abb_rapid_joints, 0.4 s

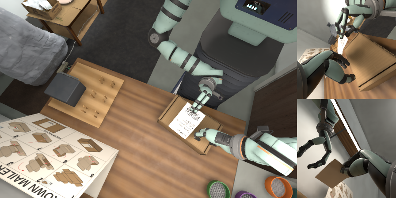R joints 39 22 -82 104 60 118 -127, 436 -22 166, 98 -7 -21, 21 -1 98, 0, tips 13 35 104, 17 43 106, 3 45 104. L joints 56 42 -47 96 100 -76 -14, 495 66 129, 12 1 -99, -8 100 0, 29, tips 13 -19 104, 18 -60 105, 3 -61 105. Torso joints 262. Base. Camera 633 -72 662, -27 -20 -94, -56 83 -2
T_ROB_R: MoveAbsJ [39.3,22.1,-81.8,103.9,60.2,117.9,-127.0], vmax, fine, tool0;
T_ROB_R: g_MoveTo 0.0;
T_ROB_R: Set_thumb [12.9,34.6,104.4];
T_ROB_R: Set_index [17.4,43.0,105.7];
T_ROB_R: Set_middle [3.1,44.9,104.2];
T_ROB_L: MoveAbsJ [55.9,41.5,-47.2,96.3,99.8,-75.7,-13.7], vmax, fine, tool0;
T_ROB_L: g_MoveTo 29.4;
T_ROB_L: Set_thumb [12.9,-18.7,104.3];
T_ROB_L: Set_index [17.9,-60.3,105.1];
T_ROB_L: Set_middle [3.3,-61.1,105.0];
Set_torso [261.8];
Set_base [0.0,0.0,0.0];

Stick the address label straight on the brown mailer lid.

T_ROB_R: MoveAbsJ [37.0,20.9,-83.1,100.3,59.4,118.4,-124.1], vmax, fine, tool0;
T_ROB_R: Set_thumb [15.4,43.1,101.5];
T_ROB_R: Set_index [17.0,38.8,104.4];
T_ROB_R: Set_middle [3.3,42.6,103.1];
T_ROB_L: Set_thumb [13.0,-19.0,104.5];
T_ROB_L: Set_index [17.9,-60.4,105.2];
T_ROB_L: Set_middle [3.3,-61.0,105.1];
